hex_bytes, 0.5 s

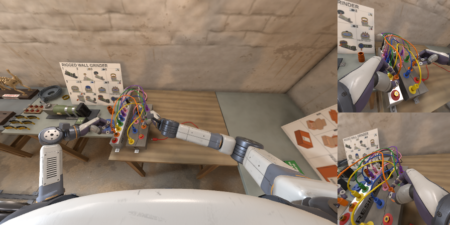R -148 547 366, -77 64 3, 4 0 100, 2, tips 16 35 124, 17 59 125, 6 45 63, -10 43 56, -22 42 51. L -304 527 300, 77 64 -3, -4 0 -100, 3, tips 15 -34 124, 16 -60 126, 7 -45 62, -10 -43 56, -22 -42 51. Base. Head 0 52. Camera 655, 0 78 62, 100 0 0

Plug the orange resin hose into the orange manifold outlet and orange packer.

7C27FB8358357C3840FFF8108267E98017E57F48008008008008008008008008007C47F983886186E847FFF8087F480080D8177F9800800800800800800800800800800800800800800
